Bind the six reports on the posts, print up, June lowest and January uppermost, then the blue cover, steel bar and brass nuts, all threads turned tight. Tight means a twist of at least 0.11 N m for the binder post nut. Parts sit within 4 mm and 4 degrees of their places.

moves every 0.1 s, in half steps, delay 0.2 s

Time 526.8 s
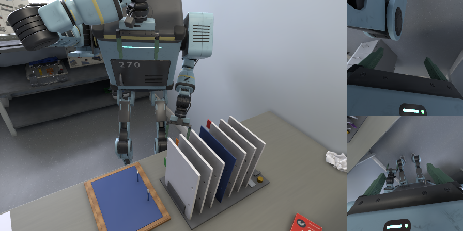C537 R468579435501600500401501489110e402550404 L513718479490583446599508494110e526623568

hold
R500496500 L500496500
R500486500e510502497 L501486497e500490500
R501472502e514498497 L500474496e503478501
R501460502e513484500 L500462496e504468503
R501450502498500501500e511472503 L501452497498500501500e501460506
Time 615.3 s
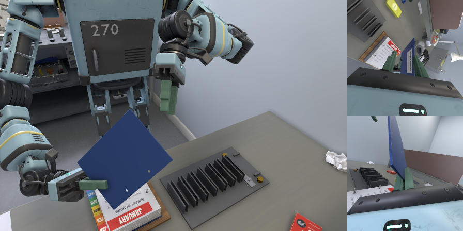C537 R455616331593469480469468410003e363602399 L495581357495574433469435431044e553566442

R452484554592484482500 L470564511513504502500
R470502556591488484500 L464576514515506503500
R486516555589490485500 L459582517516506505500
R500530552588492488500 L461580516516506505500
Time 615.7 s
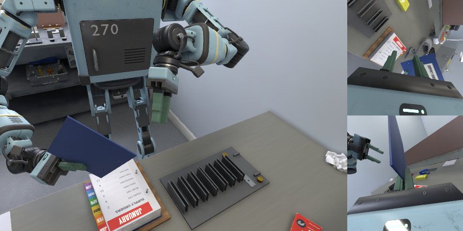C537 R444613342591473469481538409003e342598408 L489594360492580440468441426044e549571442

R514544549589494490500 L463576515515506503500
R524556546586494492500 L468564512513504502540
R533566542581494492500 L474552511511504503540
R534564534571494493500 L480538508508504503540
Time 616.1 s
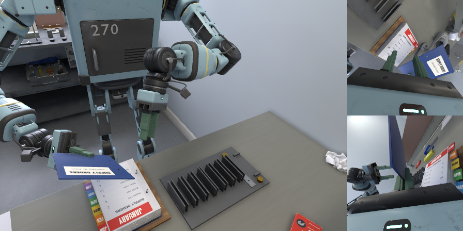C537 R447624354592492461491591460003e337597413 L480612363487586451467449421059e544578442

R531556525554494495500 L485530506507502501530
R523544515538494496500 L488522504
R518532509526496498500 L493518504503500501500
R513522507517496498500 L495512503503502501500
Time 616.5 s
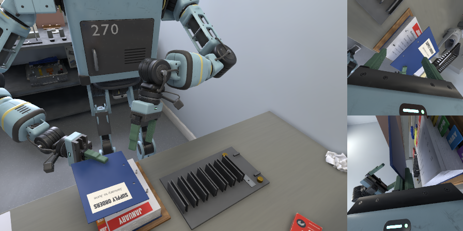C537 R453635359593502463496600497003e341599410 L477618364485588455466452419096e541581441

R509516504512498498500 L495508503503502501500
R505510502508500498500 L496506502
R503504501
hold
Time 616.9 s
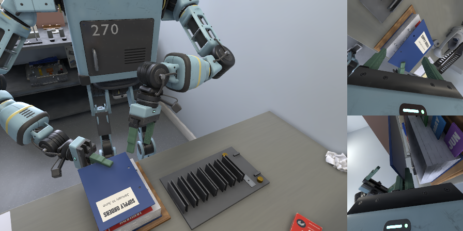C537 R455638359593504465497600505003e343599409 L476620365484589456466454418096e540581441

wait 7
R500498500
hold
hold
hold
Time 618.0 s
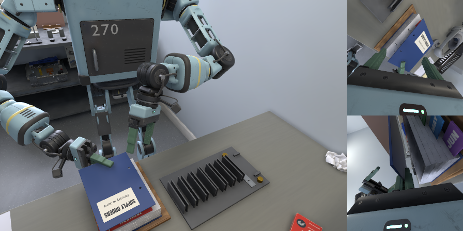C537 R455638359593504465497600505003e343599409 L476620365484588456466453418096e540581441

R520500508
R536502513497502499500
R530504509
R511506503500502500500
hold
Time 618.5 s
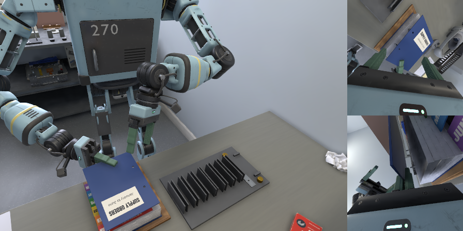C537 R460639361593504464498600504003e347602411 L476620365484588456466454418096e540581441

R498506501
R500508500
R500510500
R500512500
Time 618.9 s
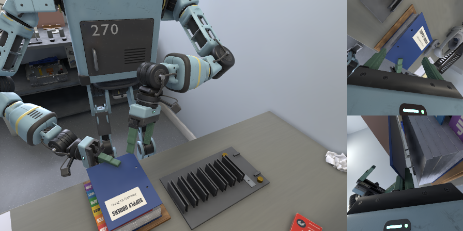C537 R460640361593504463497600505003e347603411 L476620365484588456466453418096e540581441

R500514500
hold
R500502500
hold
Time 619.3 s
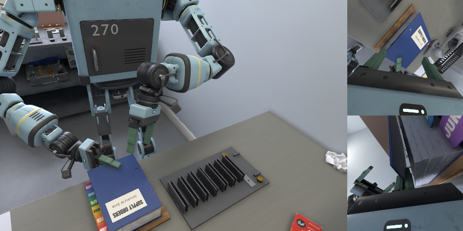C537 R460643361593504463498600505003e349603411 L476620365484588456466454418096e540581441

hold
R500496500500500500510 L525504505506482503460
R500494500500500500507 L555510510512462510460
L580512515514444513460
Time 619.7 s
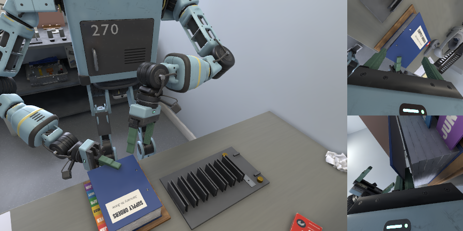C537 R460642361593504463498600505010e348603411 L478620365486589457470455416088e541582442

R498500501 L592514517516432514460
R483498507 L600514520516426514472
R463500515 L604512523514424513500
R436500524 L604512523513422511500
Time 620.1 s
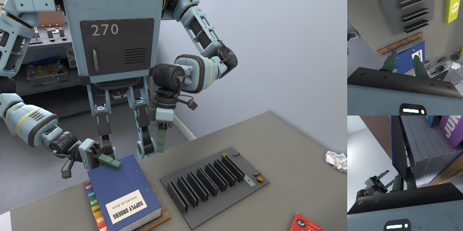C537 R458642362593504463497600505009e347603411 L500623369497593464525466409031e547585449

R419496531 L600510523510424511500
R434480525 L587508520507432510500
R463460515 L573508519506444508500e518500522
R485432506 L557506513503456505500
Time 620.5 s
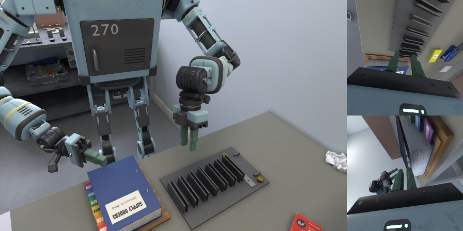C537 R445640367593504463497600505009e335597415 L519625374505596471567475430031e551587457

R496416500 L543504509502466504500
R500440500 L523502506501482502500
hold
hold
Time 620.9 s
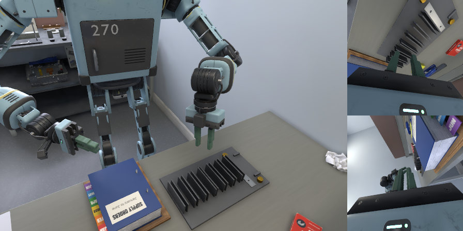C537 R443626368593504464497600505009e328591417 L528626376509596474584479449031e553587460

L499500498500500500500
R500500500
hold
B504499500
B516497499
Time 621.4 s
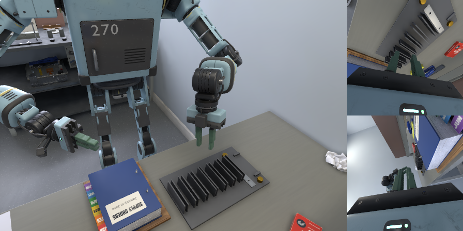C537 R443626368593504464497600504009e328591417 L528626376509596474584479450031e553587460

B531494499
B541492499
B542492499
B532494499
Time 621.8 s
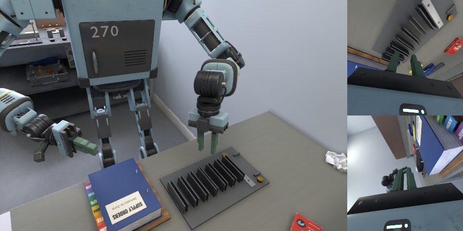C537 R445626357593504463497600504009e330591406 L530626364509596474584479449031e556587448

B515497499
hold
hold
hold
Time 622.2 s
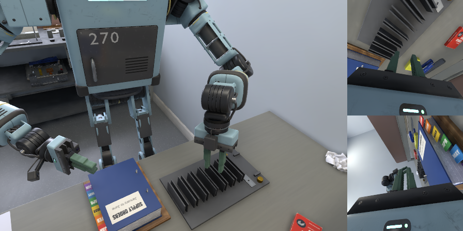C537 R447626348593504463497600505009e332591397 L532627355509596475583479449031e558587439

hold
hold
hold
hold
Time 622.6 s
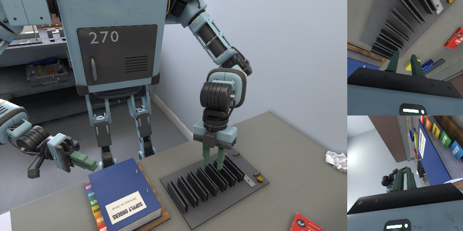C537 R447626349593504463497600505009e332591398 L532626355509596475583479449031e558587440

R499502498488502515521 L526512507503480505497
R499504494474506532500 L554526513506460512500
R499502494462502544500 L580538519511444517500
R499502494456496554500 L592544522512432519500
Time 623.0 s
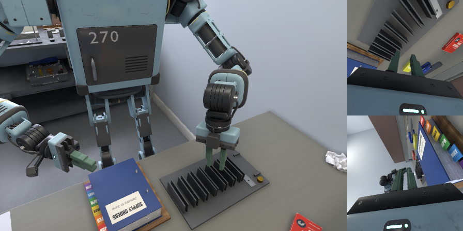C537 R446626348591514460482598492030e332593402 L540630357507598479593486466028e558588441

R497504490453486561500 L600546523511424517500
R495506491453478561500 L600548523513424516500
R496502493453470558500 L590544521513430511500
R497502495455462557500 L573540519511440508500
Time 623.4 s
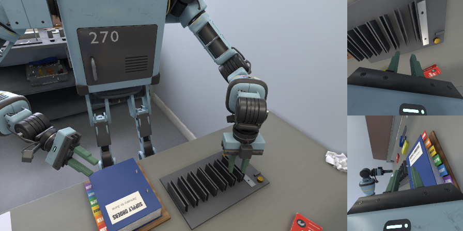C537 R446627347584539461446572456030e332593402 L561640362502600492598500520028e559589444

R496502493456456554500 L556532516509452504500
R495502494460450552500 L540524513508464503500
R493502495463446551500 L522512507504480500500
R492500493464442548500
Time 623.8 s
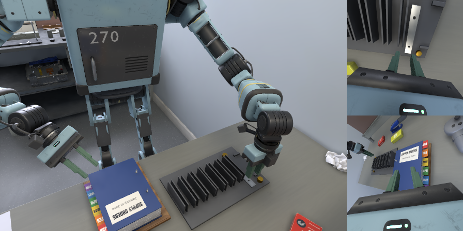C537 R445627345574561473447528420030e332580384 L572647366499600499586501551028e558588442

R494498492464438543500 L501500502
R494496489465436541500
R494496489467432540500
R494496489467430537500
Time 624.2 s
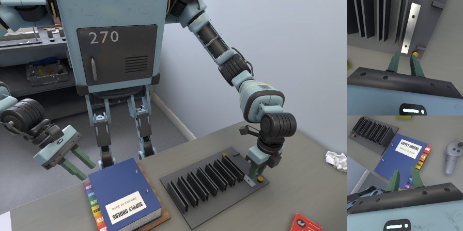C537 R444627344563576484480496402030e336570371 L573647366500600499585500552028e558588442

R497496490470426534500
R497498490472424533500
R496496488473420530500
R494496488475418526500
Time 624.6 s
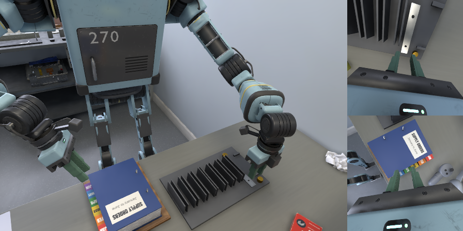C537 R443626342544590497544475414030e344566363 L573647366500600499586500552028e558588442

R494496489476416524500
R496496488477412521500
R498496488478410518500
R496496488480410517500
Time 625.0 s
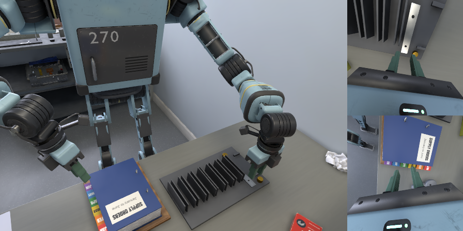C537 R442625340530595503586475455030e352563357 L573647366500600499586500552028e558588442

R496496488481410516500
R498494488485408515500
R497494486485406515500
R498492483487408514500e529478483
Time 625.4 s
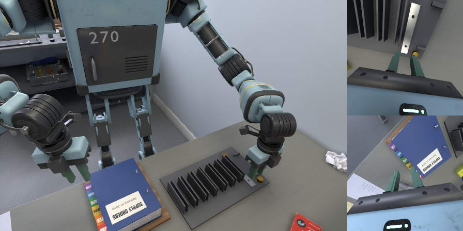C537 R441624337515599505596484523030e359561353 L573647366500600499586500552028e558588442

R500492482489418513500
R500492482492430511500
R501492484493444508500
R500494487494458505500
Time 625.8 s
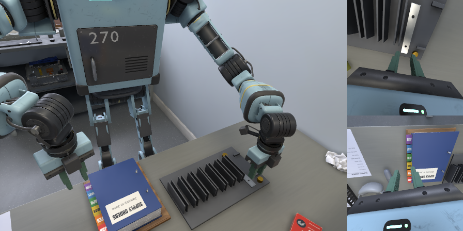C537 R441623334503600502565497576030e365557350 L573647366500600499586500552028e558588442

R501496493497476504500
hold
hold
hold
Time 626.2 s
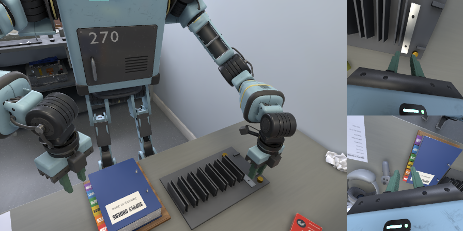C537 R441622332500600499548500588030e367556349 L573647366500600499586500552028e558588442

L501526497
L501550497
L499554498501500502500
L499542498
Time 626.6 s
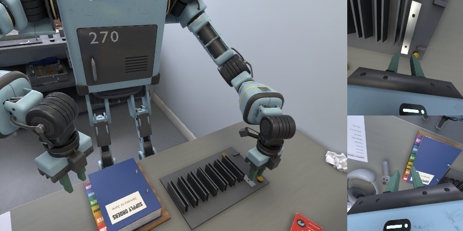C537 R441622332500600499549500587030e367556349 L573652366500600500586500552028e556589441

L500526500
L500516500498500501472
hold
L500502500
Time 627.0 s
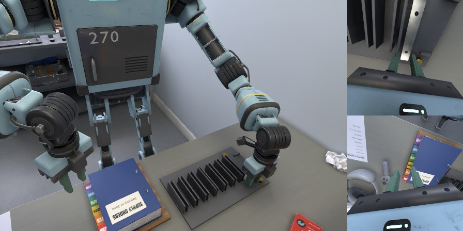C537 R441622332500600499549500587030e367556349 L573659365499600499586501552022e554590439

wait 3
L500500500
L500494500
L500482500
L500466500
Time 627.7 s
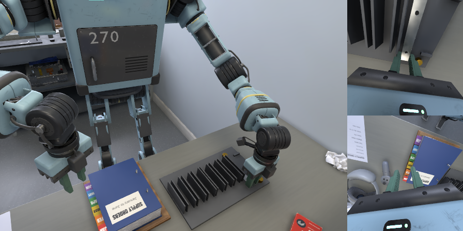C537 R441622332500600499549500587030e367556349 L573658365499600499586501552021e554590440

L497452499501500497500
L489436501506502495500
L474426502510502493500e513482495
L441436495
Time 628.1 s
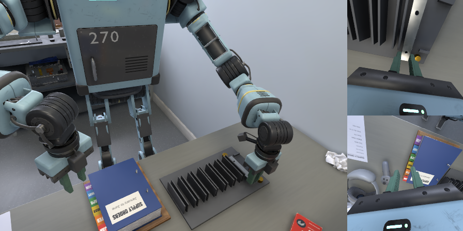C537 R441622332500600499549500587030e367556349 L572651365500600500586500552021e557589441

L409456486504500500500
R500502500 L393474481
L391484476
L388494475
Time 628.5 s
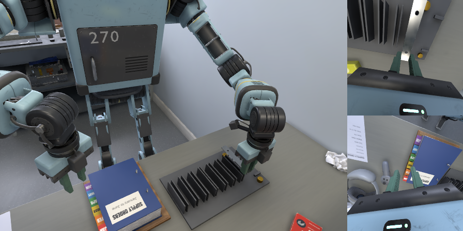C537 R441622332500600499549500587030e367556349 L558638364503600504586496551021e554589438

L387498473
L387502473
L388504470499498503500
L388508470
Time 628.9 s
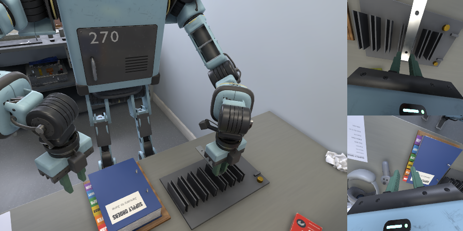C537 R441622332500600499549500587030e367556349 L533637358503600504586495551021e543593430

L390510469498500501500e440500463
L397510470496500502500
L407508472
L425506478496500502500
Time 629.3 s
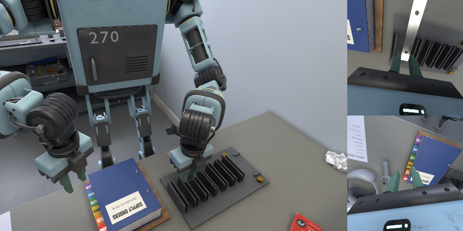C537 R441622332500600499549500587030e367556349 L509639352502600503586497552021e529593422

L443506482495500503500
L462506488
L473504491498500501500
L481502494
